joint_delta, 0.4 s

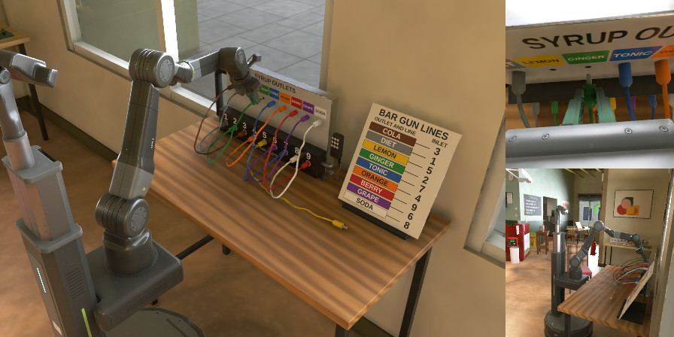R joints -17 36 61 -10 54 20, 733 105 211, 50 1 -87, 1 -100 0, 16. Torso joints 334. Base. Camera -513 -1095 1061, 59 58 -56, 70 -72 0

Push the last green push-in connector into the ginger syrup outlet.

R506525458505515490484 B500500500
